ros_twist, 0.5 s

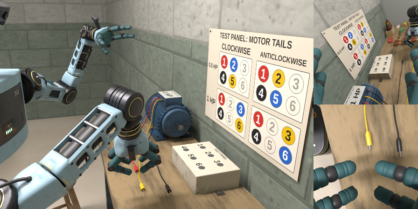R 496 -167 916, 9 32 -94, 99 5 11, 20, tips 19 -18 109, 19 18 109, -19 18 109, -19 -18 109. L 419 311 1211, 61 -79 -7, -73 -53 -42, 112, tips 19 66 131, 19 -66 131, -19 -66 131, -19 66 131. Base. Camera 520 -834 1308, 4 95 -30, 100 -5 0

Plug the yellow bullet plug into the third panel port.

right_twist: {linear: {x: 0.013, y: 0.121, z: -0.122}, angular: {x: -0.50, y: 0.10, z: 0.23}}
right_gripper: {position: 0.020}
right_thumb: {thumb_x: 0.000, thumb_y: 0.000, thumb_z: 0.000}
right_index: {index_x: 0.000, index_y: 0.000, index_z: 0.000}
right_middle: {middle_x: 0.000, middle_y: 0.000, middle_z: 0.000}
right_ring: {ring_x: 0.000, ring_y: 0.000, ring_z: 0.000}
left_twist: {linear: {x: 0.000, y: 0.001, z: 0.000}, angular: {x: 0.00, y: 0.00, z: 0.00}}
left_gripper: {position: 0.112}
left_thumb: {thumb_x: 0.000, thumb_y: 0.000, thumb_z: 0.000}
left_index: {index_x: 0.000, index_y: 0.000, index_z: 0.000}
left_middle: {middle_x: 0.000, middle_y: 0.000, middle_z: 0.000}
left_ring: {ring_x: 0.000, ring_y: 0.000, ring_z: 0.000}
cmd_vel: {linear: {x: 0.000, y: 0.000}, angular: {z: 0.000}}
